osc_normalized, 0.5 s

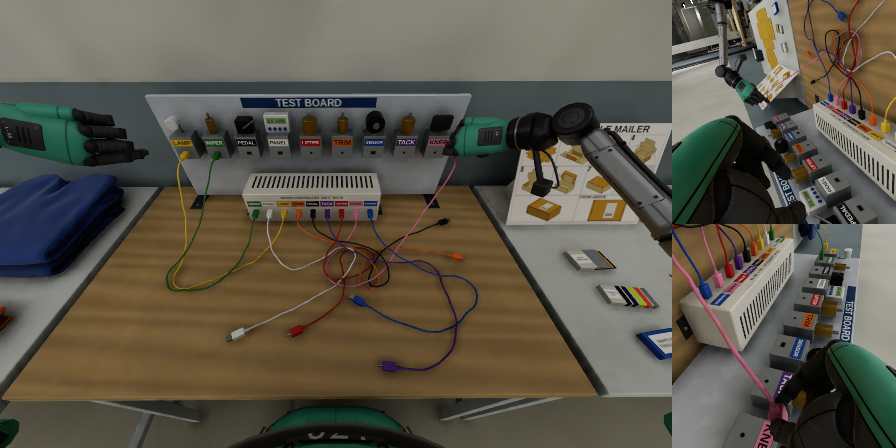R 639 -287 261, 79 -2 -61, 1 100 -1, 1, tips 11 37 123, 16 60 125, 7 45 63, -10 43 56, -22 41 52. L 491 357 350, 83 -27 -49, 34 94 6, 12, tips 16 -28 124, 15 -65 126, 6 -43 74, -10 -40 66, -21 -39 59. Base. Head 0 43. Camera 109 0 566, 69 0 -73, 0 -100 0

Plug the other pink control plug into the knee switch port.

[0.188, -0.009, -0.201, 0.000, 0.000, 0.000, 1.00, 0.000, 0.000, 0.000, 0.000, 0.000, 0.000, 0.000, 0.000, 0.000, 0.000, 0.000, 0.000, 0.000, 0.000, 0.000, 0.000, 0.000, 0.000, 0.000, 0.000, 0.000, 0.76, 0.000, 0.000, 0.000, 0.000, 0.000, 0.000, 0.000, 0.000, 0.000, 0.000, 0.000, 0.000, 0.000, 0.000, 0.000, 0.000, 0.000, 0.000, 0.000, 0.000]
